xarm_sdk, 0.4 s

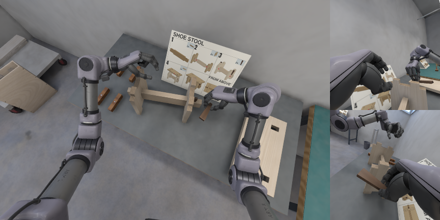R 480 -168 202, -14 26 -96, 46 87 16, 12, tips 15 30 124, 21 58 126, 5 57 126, -12 42 56, -28 39 51. L 558 98 312, -13 -81 -57, -56 53 -63, 33, tips 15 -23 124, 23 -71 125, 5 -71 126, -11 -40 66, -27 -38 59. Base. Camera 215 6 781, 36 4 -93, 11 -99 0
right.set_servo_cartesian([480.4, -168.3, 201.8, 170.3, -14.1, 154.5])
right.set_gripper_position(110)
right.move_thumb(15.1, 30.2, 124.2)
right.move_index(21.4, 58.5, 125.6)
right.move_middle(5.0, 56.8, 125.6)
right.move_ring(-11.7, 42.1, 55.7)
right.move_little(-27.6, 39.4, 51.3)
left.set_servo_cartesian([558.5, 98.2, 311.7, -132.2, -31.6, -163.5])
left.set_gripper_position(288)
left.move_thumb(15.0, -23.2, 124.1)
left.move_index(22.6, -70.6, 125.1)
left.move_middle(5.0, -70.8, 125.8)
left.move_ring(-11.3, -40.0, 66.3)
left.move_little(-27.0, -37.6, 59.5)
base.move(0.0, 0.0, 0.0)

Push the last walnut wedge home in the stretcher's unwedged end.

right.set_servo_cartesian([530.4, -118.9, 265.1, 164.5, -26.0, 152.7])
right.set_gripper_position(4)
right.move_thumb(16.7, 47.6, 118.9)
right.move_index(20.9, 50.3, 123.0)
right.move_middle(5.0, 48.1, 121.6)
right.move_ring(-11.6, 42.2, 55.6)
right.move_little(-27.2, 39.1, 52.0)
left.set_servo_cartesian([558.0, 97.9, 309.1, -132.3, -32.0, -163.5])
left.set_gripper_position(289)
left.move_thumb(15.0, -23.5, 124.2)
left.move_index(22.6, -70.2, 125.2)
left.move_middle(5.0, -71.2, 125.9)
left.move_ring(-11.3, -40.1, 66.9)
left.move_little(-27.0, -38.3, 59.5)
base.move(-0.1, 0.0, 0.0)
